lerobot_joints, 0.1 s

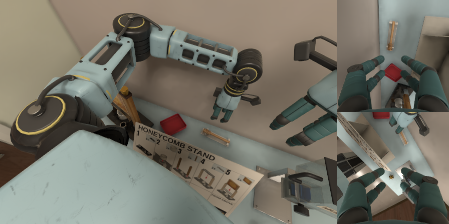R joints 114 30 -79 110 118 -103 106, 350 -61 1291, 0 0 -100, 93 -36 0, 33, tips 18 -25 131, 19 25 131, -19 25 131, -19 -25 131. L joints 93 30 -97 101 -89 85 -91, 452 78 1076, -1 1 -100, -94 -33 1, 34, tips 19 25 131, 19 -25 131, -19 -25 131, -19 26 131. Torso joints 832. Base. Camera 108 46 1520, 42 36 -84, 65 -76 0
{"right_j1.pos": 114.5, "right_j2.pos": 30.3, "right_j3.pos": -79.2, "right_j4.pos": 109.8, "right_j5.pos": 118.4, "right_j6.pos": -103.4, "right_j7.pos": 106.3, "right_grip.pos": 30, "right_thumb_x.pos": 18.2, "right_thumb_y.pos": -24.5, "right_thumb_z.pos": 130.6, "right_index_x.pos": 18.6, "right_index_y.pos": 24.8, "right_index_z.pos": 130.9, "right_middle_x.pos": -18.6, "right_middle_y.pos": 24.5, "right_middle_z.pos": 131.0, "right_ring_x.pos": -18.6, "right_ring_y.pos": -24.6, "right_ring_z.pos": 131.2, "left_j1.pos": 92.5, "left_j2.pos": 30.4, "left_j3.pos": -97.0, "left_j4.pos": 100.6, "left_j5.pos": -88.7, "left_j6.pos": 84.6, "left_j7.pos": -90.6, "left_grip.pos": 30, "left_thumb_x.pos": 18.7, "left_thumb_y.pos": 24.9, "left_thumb_z.pos": 130.9, "left_index_x.pos": 18.6, "left_index_y.pos": -25.1, "left_index_z.pos": 130.6, "left_middle_x.pos": -18.6, "left_middle_y.pos": -25.2, "left_middle_z.pos": 130.9, "left_ring_x.pos": -18.6, "left_ring_y.pos": 25.5, "left_ring_z.pos": 131.0, "t1.pos": 832.5, "forward.pos": 0.0, "left.pos": 0.0, "turn_left.pos": 0.0}

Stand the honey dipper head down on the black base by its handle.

{"right_j1.pos": 114.6, "right_j2.pos": 30.2, "right_j3.pos": -79.1, "right_j4.pos": 109.5, "right_j5.pos": 118.6, "right_j6.pos": -103.6, "right_j7.pos": 106.2, "right_grip.pos": 30, "right_thumb_x.pos": 18.2, "right_thumb_y.pos": -24.5, "right_thumb_z.pos": 130.6, "right_index_x.pos": 18.6, "right_index_y.pos": 24.7, "right_index_z.pos": 131.0, "right_middle_x.pos": -18.6, "right_middle_y.pos": 24.1, "right_middle_z.pos": 131.2, "right_ring_x.pos": -18.6, "right_ring_y.pos": -24.1, "right_ring_z.pos": 131.4, "left_j1.pos": 86.7, "left_j2.pos": 22.1, "left_j3.pos": -101.0, "left_j4.pos": 91.7, "left_j5.pos": -94.1, "left_j6.pos": 77.6, "left_j7.pos": -95.1, "left_grip.pos": 30, "left_thumb_x.pos": 18.2, "left_thumb_y.pos": 25.0, "left_thumb_z.pos": 131.2, "left_index_x.pos": 18.6, "left_index_y.pos": -24.9, "left_index_z.pos": 130.6, "left_middle_x.pos": -18.6, "left_middle_y.pos": -25.3, "left_middle_z.pos": 130.9, "left_ring_x.pos": -18.6, "left_ring_y.pos": 25.2, "left_ring_z.pos": 130.9, "t1.pos": 830.0, "forward.pos": -0.1, "left.pos": -0.1, "turn_left.pos": 0.0}
